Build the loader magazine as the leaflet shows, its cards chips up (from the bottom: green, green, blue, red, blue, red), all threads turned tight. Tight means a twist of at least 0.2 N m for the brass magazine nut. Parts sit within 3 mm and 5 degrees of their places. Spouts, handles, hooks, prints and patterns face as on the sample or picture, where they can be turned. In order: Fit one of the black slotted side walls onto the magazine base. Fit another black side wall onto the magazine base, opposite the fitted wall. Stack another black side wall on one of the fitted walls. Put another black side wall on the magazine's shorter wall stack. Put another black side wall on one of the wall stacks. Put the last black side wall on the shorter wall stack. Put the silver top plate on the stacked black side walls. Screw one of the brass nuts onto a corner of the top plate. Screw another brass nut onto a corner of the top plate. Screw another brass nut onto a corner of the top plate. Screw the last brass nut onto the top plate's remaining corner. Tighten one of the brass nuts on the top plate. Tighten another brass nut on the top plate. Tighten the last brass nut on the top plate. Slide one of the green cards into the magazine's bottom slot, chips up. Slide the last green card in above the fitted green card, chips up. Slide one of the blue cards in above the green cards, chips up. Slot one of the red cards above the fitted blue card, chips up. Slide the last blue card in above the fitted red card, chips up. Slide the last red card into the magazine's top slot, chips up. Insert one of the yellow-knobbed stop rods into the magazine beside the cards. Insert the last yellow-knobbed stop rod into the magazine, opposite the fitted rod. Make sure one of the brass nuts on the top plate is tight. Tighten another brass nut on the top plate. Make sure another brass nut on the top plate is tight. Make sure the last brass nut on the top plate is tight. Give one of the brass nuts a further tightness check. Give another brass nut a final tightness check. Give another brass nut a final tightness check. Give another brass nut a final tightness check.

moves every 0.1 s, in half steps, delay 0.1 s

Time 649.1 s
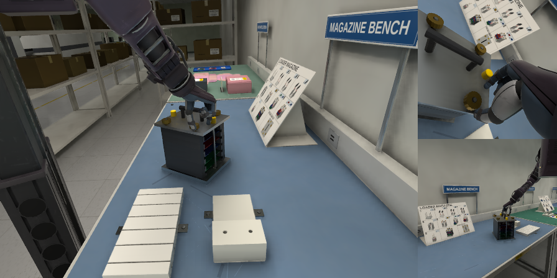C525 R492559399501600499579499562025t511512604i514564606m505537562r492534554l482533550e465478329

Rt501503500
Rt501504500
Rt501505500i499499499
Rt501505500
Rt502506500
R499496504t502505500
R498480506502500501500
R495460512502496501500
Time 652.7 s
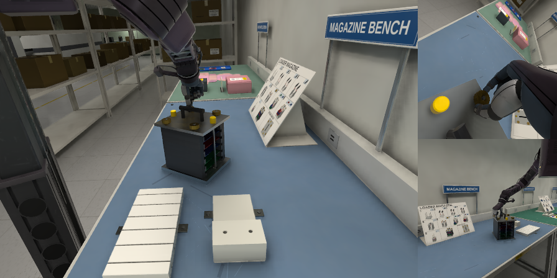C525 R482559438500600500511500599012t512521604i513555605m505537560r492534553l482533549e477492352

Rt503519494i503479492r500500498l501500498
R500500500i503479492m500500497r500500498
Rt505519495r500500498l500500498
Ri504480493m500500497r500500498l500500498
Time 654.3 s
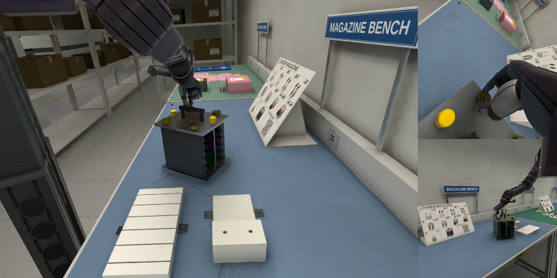C525 R481559438500600500529500596010t513523604i514554605m506538552r491536547l482535543e474496351

R504500498500488500500
R504500498498478499500
R506500500498470499500
R504500501497470500500
R503500500500480500500
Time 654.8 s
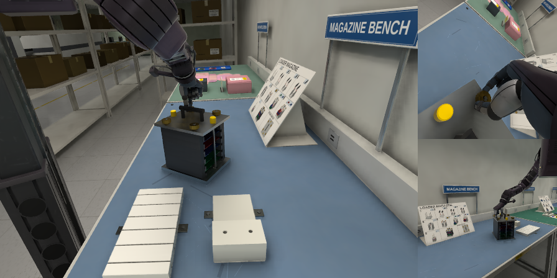C525 R481559438500600500515500599010t516523604i514554605m506538552r491536547l482535543e477492352

R503500500
R503500500500498500500
hold
Rt500533484
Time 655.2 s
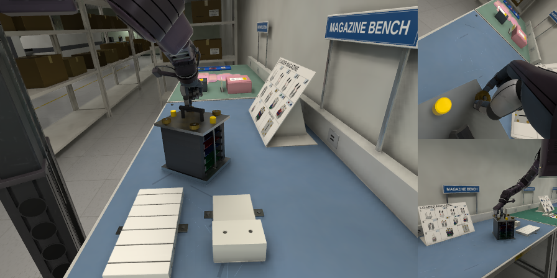C525 R482559438500600500509500600009t517523604i513554605m506538552r491536547l482535543e478491353

hold
Rt499518494i503480492
Rt501500500i500499500
Rt500498500i500502500
Rt500497500i500504500
Rt498494500i500506500m500499502r500500501l500500501
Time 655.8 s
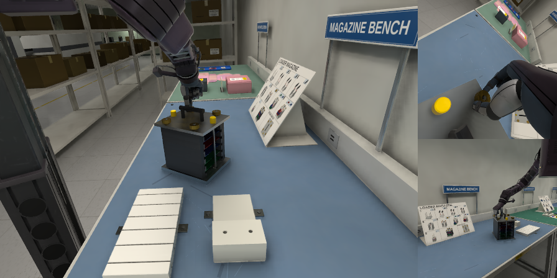C525 R482559438500600500509500600013t517521604i513557605m506538552r491536547l482535543e478491353

Rt497494500i500506500m500499505r500499504l500500503
Rt497497500i500504500r500499503l500499503
Rt497499500i500501500m500500505r500499505l501498505
Rm500500505r500500503l501498503
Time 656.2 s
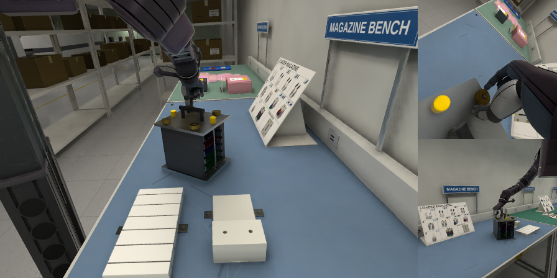C525 R482560437500600500509500600021t515516604i513563605m506537557r491535550l481534546e478491353

Rt499501501m500500505r500501503l501499502
Rr500500502l500500501
Rl500500501
Rl500500501
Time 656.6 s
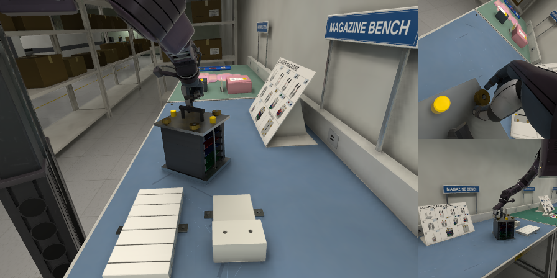C525 R482559438500600500509500600020t513517605i513562605m506537562r491534555l482533550e478491353

Rr500499501
hold
hold
R496500502
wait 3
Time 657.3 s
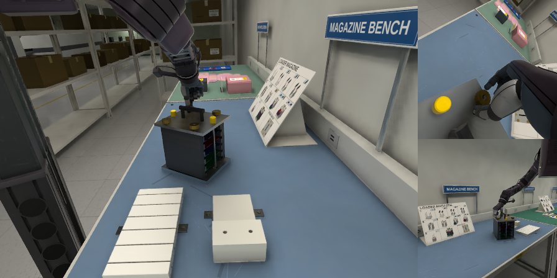C525 R482560438500600500509500600020t513517605i513562605m506537562r491534555l482533550e478492353

Rt500506500i500495500
R500500500
Rt500506500i500495500
Rt500501499i500495500
Rt499502499i500498500
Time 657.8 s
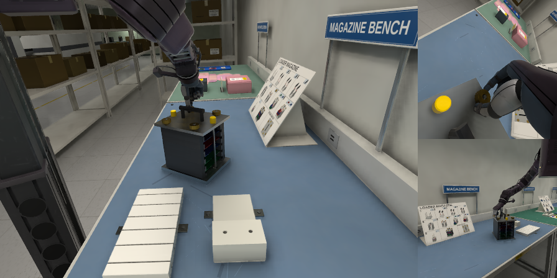C525 R482560437500600500509500600013t513521605i513558606m506537562r491534555l482533550e478491353

Rt500510497i501491497m500500499r500500499
R499500502498510499500t501518495i502484495m500500497r500500497l501500498
R499500502498520499500t502523493i503480493
R499498502500526500500m500500497
R499498502500524500500m500500497r500500498l501500498
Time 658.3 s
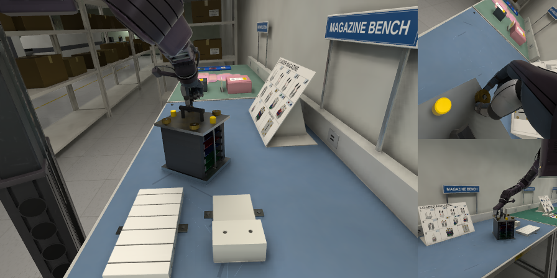C525 R482560437500600499517501599011t513523604i514556605m506537560r491534553l482533548e476494352

R500498500500516500500t502515496i501487496r500500498
Rt502512497i500489497m500500497r500500498l500500498
Rt503510497i500491497r500500498l500500498
Rt503512497i501488497m500500498r500500498
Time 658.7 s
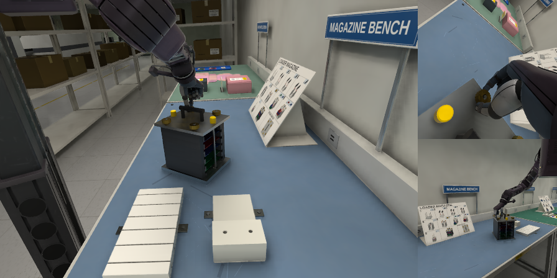C525 R482560437500600499526501597011t512523604i514557605m506537556r492534551l482533546e475495351

Rt503515496i501486496m500500498r500501498l500501498
Rt504523491i503477491
Rt505534484i505467483m500501499
R499498502500504500500t505536482i506464481m500501499r500501499l500501499
R499498502500510500500
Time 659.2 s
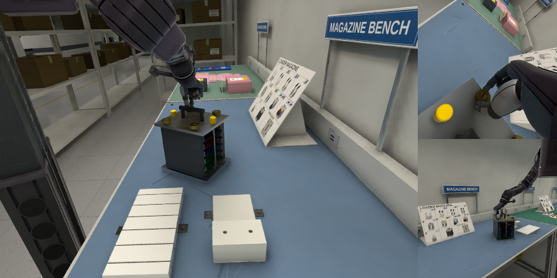C525 R482560437500600499526501597010t514524604i513556605m506538554r492535548l482534543e474495351

R497498503501514498500r500501499
R499498502500516500500t505536481
R499498502500514500500t505530487i505471487m500500499r500501499
Rt504522492i503478492l500501499
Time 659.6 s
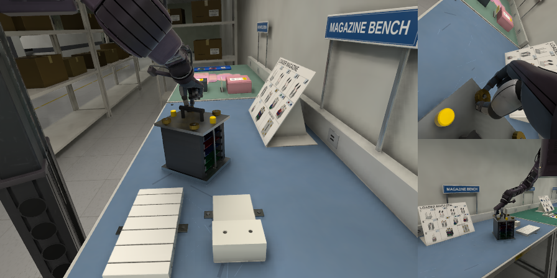C525 R482559437500600500535500594010t512524604i513556605m506538553r492536547l482535543e472497351

Rt504521493i503479493
Rt505525490i504476490
Rt505524491i503477491
Rt504517494i501482494
